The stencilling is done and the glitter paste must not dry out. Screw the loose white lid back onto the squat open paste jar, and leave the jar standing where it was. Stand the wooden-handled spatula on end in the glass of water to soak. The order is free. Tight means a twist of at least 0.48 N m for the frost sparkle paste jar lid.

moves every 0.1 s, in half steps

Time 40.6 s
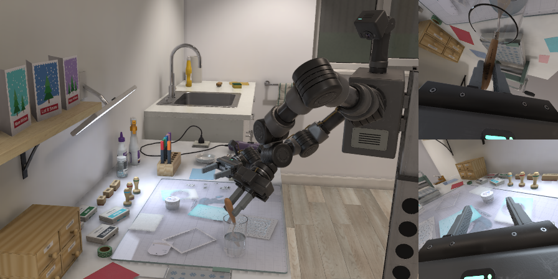C515 R499639650421511440440500580070e607629727 L515624532437560451571519432020e566533527

L502514504
hold
hold
hold
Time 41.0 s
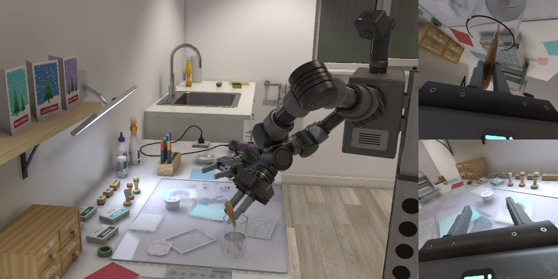C515 R499639650421511440440500580070e607629727 L515626532437560451571519432020e565534528

hold
hold
hold
L500500500500500500540
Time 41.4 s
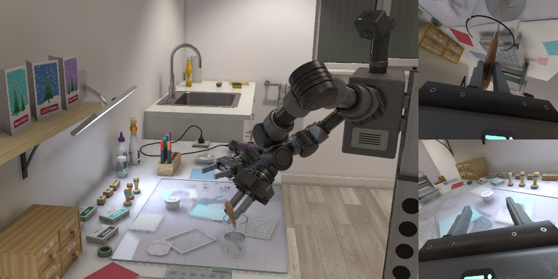C515 R499639650421511440440500580070e607629727 L515626532437560451571519432020e565534528

hold
hold
hold
hold
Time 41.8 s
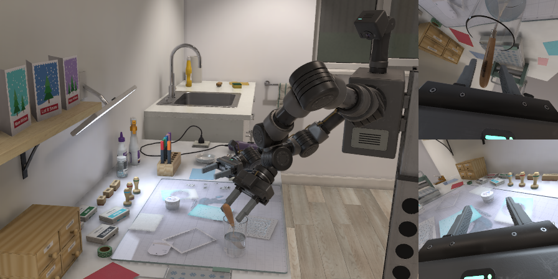C515 R499639650421511440440500580070e607629727 L515626532437560451571519432054e565535527

hold
L502498501
L510492507
L518482516
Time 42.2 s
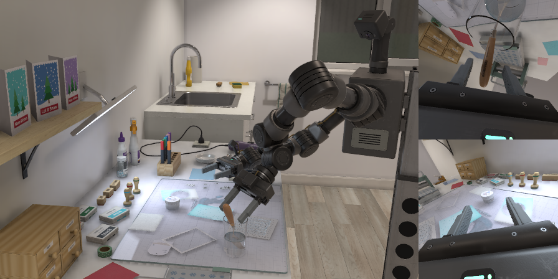C515 R499639650421511440440500580070e607629727 L515626533437560451571519432060e565534528

L527468524e456436574
L535456530e448420598
L538448530
L534448528
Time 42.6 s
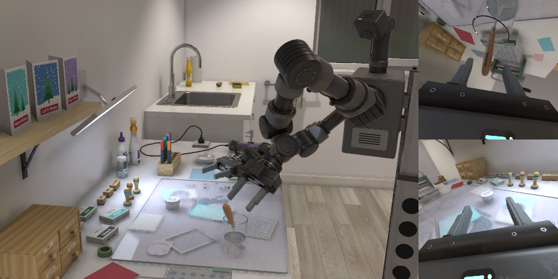C515 R499639650421511440440500580070e607629727 L521620537437560451571519432060e557521544

L524458518e487444569
L519474511e483436591
L511480508e483426621
L504484505e491444600
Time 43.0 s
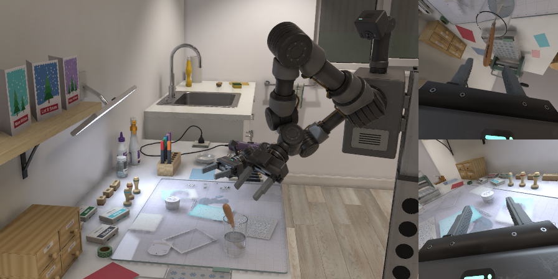C515 R499639649421511440440500580070e607629727 L526612540437560451571519432060e553509562

L499488504e500472547
Le504492505
hold
hold
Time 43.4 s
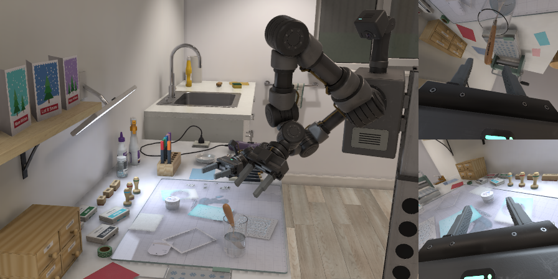C515 R499639650421511440440500580070e607629727 L526611541437560451571519432060e553505568

hold
hold
hold
hold
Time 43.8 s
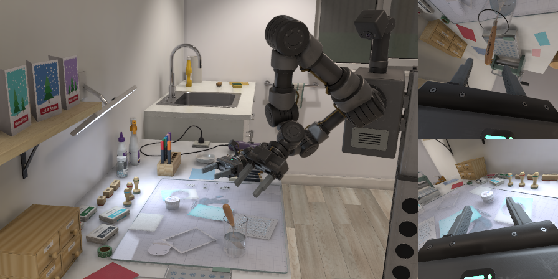C515 R499639650421511440440500580070e607629727 L526611541437560451571519432060e553505568

hold
hold
hold
hold
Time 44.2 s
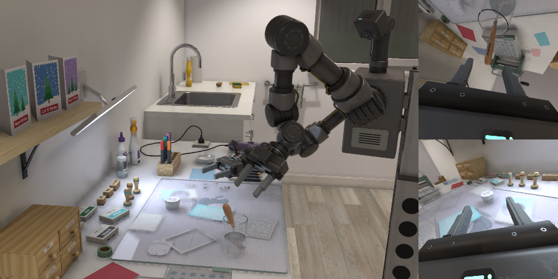C515 R499639650421511440440500580070e607629727 L526611541437560451571519432060e553505568

hold
hold
hold
hold
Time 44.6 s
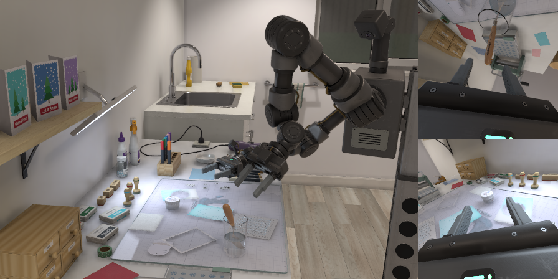C515 R499639650421511440440500580070e607629727 L526611541437560451571519432060e553505568

hold
